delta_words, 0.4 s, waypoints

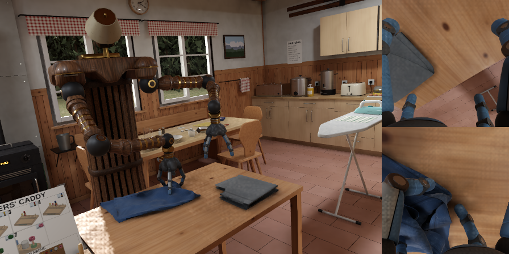R -177 659 1568, 0 100 0, 100 0 -1, 59, tips 0 -39 179, 146 0 157, 0 40 179, -146 0 157. L 120 502 1670, 0 100 1, -70 0 72, 195, tips 0 110 179, 110 0 179, 0 -110 178, -110 0 178. Base. Camera 1481, -2 20 98, 100 10 0

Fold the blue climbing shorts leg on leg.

R right 0 tipaway 0 close 14t500508500i500500500m500492500r500500500 Lt500500500i500500500m500501501r500500500 B500500500
